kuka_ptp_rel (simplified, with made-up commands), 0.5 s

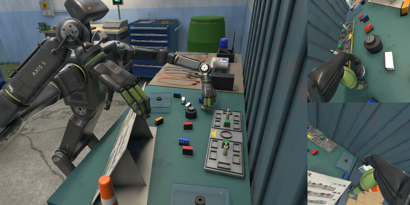R joints 109 82 -65 114 91 -98 32, 381 -381 376, 0 0 -100, 100 0 0, 96, tips 15 -12 123, 21 106 124, 4 106 125, -13 107 122, -28 104 102. L joints 64 52 -73 67 112 -63 -69, 540 301 22, 1 0 -100, -32 95 0, 62, tips 15 -8 125, 24 -85 125, 7 -85 125, -10 -40 66, -22 -39 60. Torso joints 463. Base. Camera 617 -826 660, -29 83 -48, 95 31 -5

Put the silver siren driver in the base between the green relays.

L: GRIP(39.3)
L: SET_thumb({thumb_x 0.0, thumb_y -9.1, thumb_z 0.1})
L: SET_index({index_x -0.9, index_y 10.0, index_z 0.2})
L: SET_middle({middle_x 0.0, middle_y 9.8, middle_z 0.2})
